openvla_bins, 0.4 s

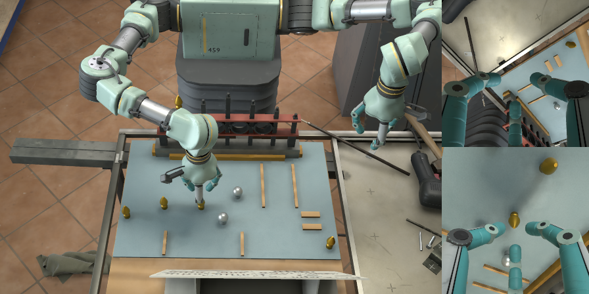R -53 115 1310, 0 63 77, 1 -77 63, 32, tips 0 -24 146, 21 12 146, -21 12 146. L 368 -30 1210, 0 64 77, -8 77 -64, 46, tips 0 31 147, 26 -15 146, -27 -16 146. Base. Camera 1186, 0 -64 -77

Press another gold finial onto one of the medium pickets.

128 135 136 127 129 127 57 128 128 128 128 128 128 128 128 128 128 128 128 128 128 128 82 128 128 128 128 128 128 128 128 128 128 128 128
